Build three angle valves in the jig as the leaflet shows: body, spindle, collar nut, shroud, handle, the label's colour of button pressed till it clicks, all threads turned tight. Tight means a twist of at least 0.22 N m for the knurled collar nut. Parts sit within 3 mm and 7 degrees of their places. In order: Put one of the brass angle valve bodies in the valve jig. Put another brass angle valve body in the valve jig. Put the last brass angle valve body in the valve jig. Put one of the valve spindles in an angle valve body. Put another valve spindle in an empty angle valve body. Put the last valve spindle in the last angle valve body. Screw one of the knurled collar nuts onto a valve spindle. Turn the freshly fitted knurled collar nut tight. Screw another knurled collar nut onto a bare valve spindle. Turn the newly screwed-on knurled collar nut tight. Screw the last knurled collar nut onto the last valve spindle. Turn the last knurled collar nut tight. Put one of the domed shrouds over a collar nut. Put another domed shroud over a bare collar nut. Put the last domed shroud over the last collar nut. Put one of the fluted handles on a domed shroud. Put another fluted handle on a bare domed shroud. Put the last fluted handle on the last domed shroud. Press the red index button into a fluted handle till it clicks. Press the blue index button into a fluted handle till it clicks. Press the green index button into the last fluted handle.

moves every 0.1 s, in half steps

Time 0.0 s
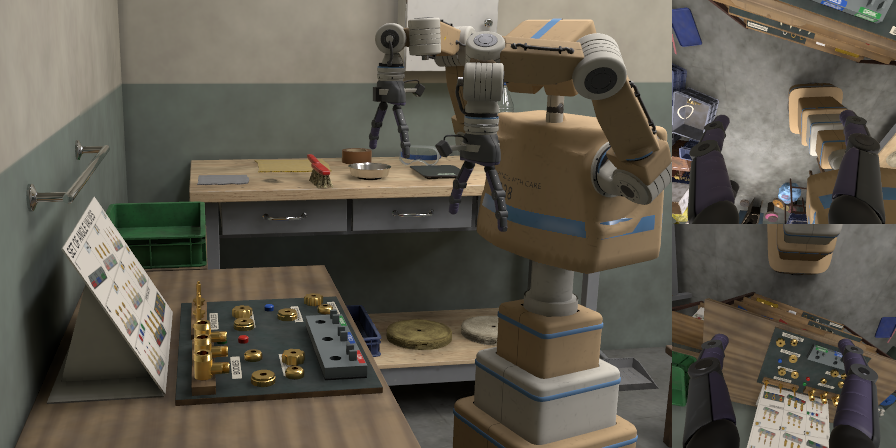C513 R532568707500600500544500410126t500426646i500574647e573513749 L566585613500600500456500590126t500575646i500426647e620519628

R501498504 L503498503t500499500i500501500
L503496503t500488500i500512500
R503498503 L501492504i500512500
L501490504t500489500i500511500
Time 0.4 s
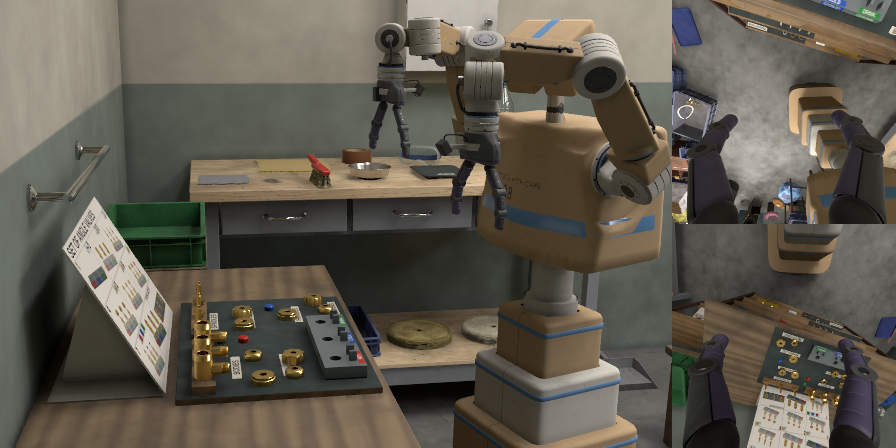C513 R532568707500600500544500410126t500426646i500574647e573513749 L566584613500600500456500590110t500563646i500437647e620519628

Lt500493500i500511500
Lt500494500i500511500
Lt500495500i500511500
Lt500494500i500511500
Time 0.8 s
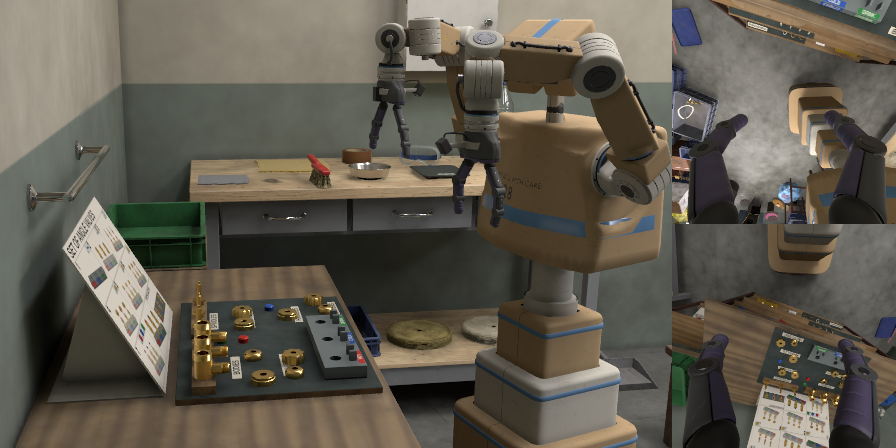C513 R532568707500600500544500410126t500426646i500574647e573513749 L566584613500600500456500590089t500556646i500450647e619519629

Lt500493500i500511500
Lt500492500i500511500
L505496506t500492500i500512500
Lt500492500i500511500
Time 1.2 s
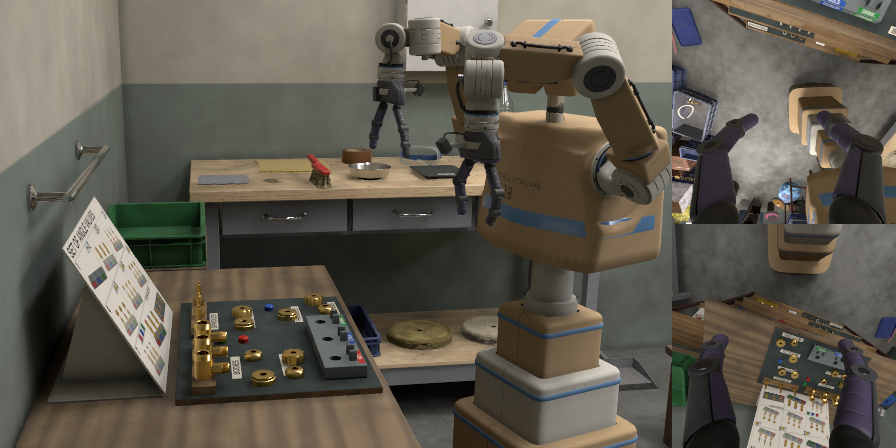C513 R532568707500600500544500410126t500426646i500574647e573513749 L566583613500600500456500590066t500546647i500463647e620519629

Lt500492500i500505500
Lt500493500i500505500
Lt500489500
L503498505t500494499i500512498
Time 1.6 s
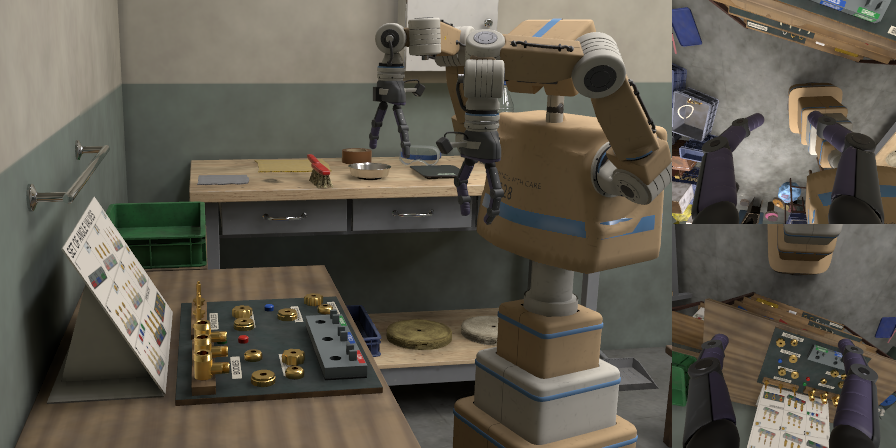C513 R532568707500600500544500410126t500426646i500574647e573513749 L566583613500600500456500590049t500535647i500469647e620519629

Lt500495500i500501500
Lt500497500
R501490503e497492501 L503488503t500498500e500488506
R503476503e498476506 L503474503i500498500e503470509
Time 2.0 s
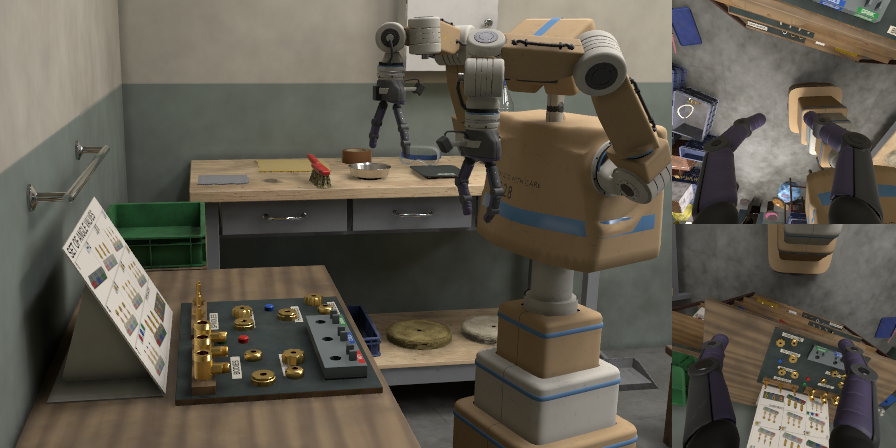C513 R532566707500600500544500410126t500426646i500574647e573513750 L567582613500600500456500590044t500531646i500470647e620518629

R503458505e498460506 L503458503e502456513
R503446505e502456501 L503446505e497452516
R501442504e504456499 L501442504e493454517
R501448504e502456501 L499446502e491458510
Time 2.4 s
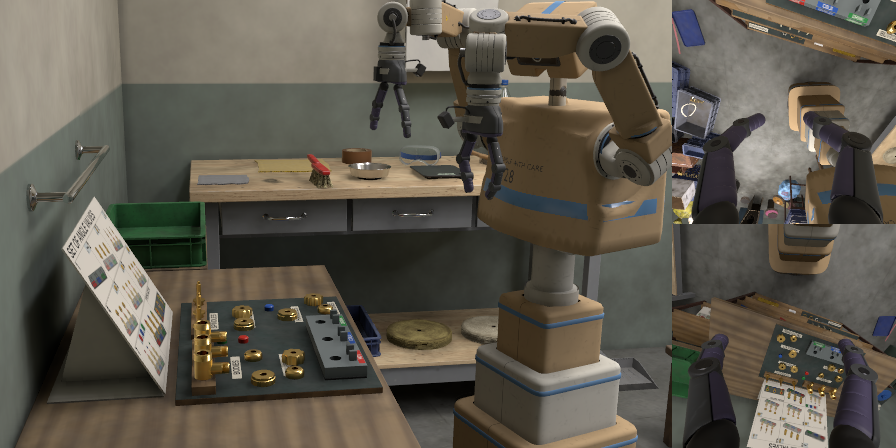C513 R532555707500600500544500410126t500426646i500574647e575503751 L567571613500600500456500590045t500531646i500470647e621507632

R501454503e498458499 L501454503e492462504
R501454503e497458501 L501454503e492462504
R501452503e497456501 L501452503e492460504
R501456504e495460496 L503456505e496458501
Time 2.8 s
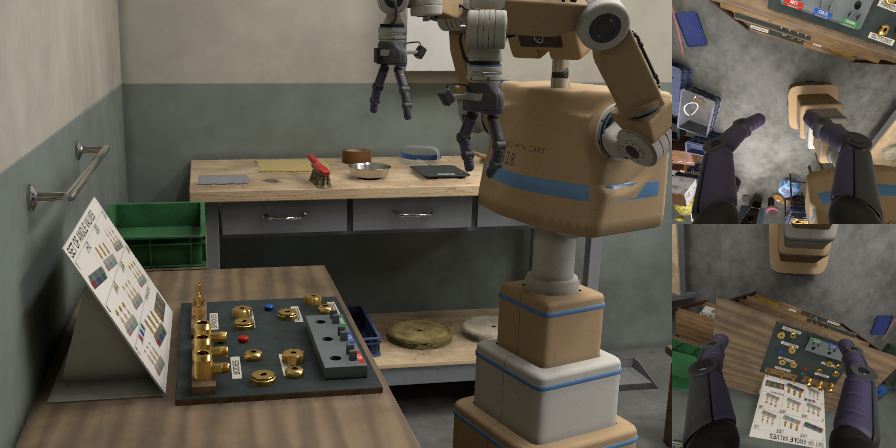C513 R532546707500600500544500410126t500426646i500574647e575493752 L567562613500600500456500590045t500531646i500470647e620498632

R501468503e490462499 L503466505e498462493
R501482503e491478501 L501482503e495480494
hold
hold
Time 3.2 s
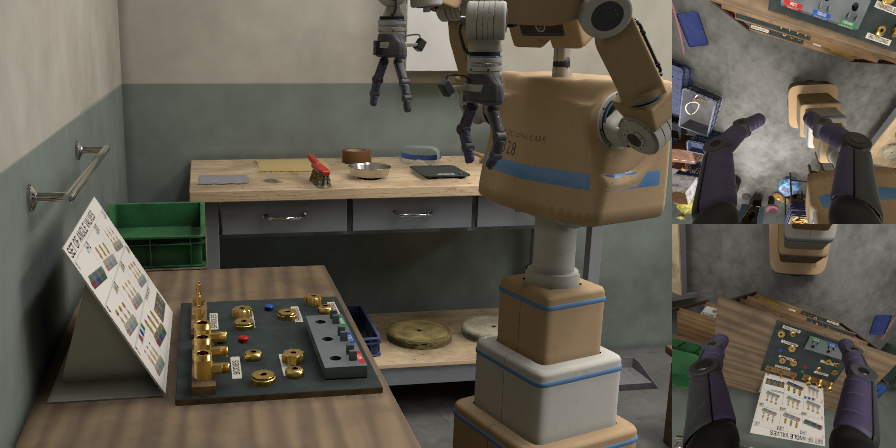C513 R532543707500600500544500410126t500426646i500574647e574487752 L566559613500600500456500590045t500531646i500470647e621493631

hold
hold
hold
B500501498
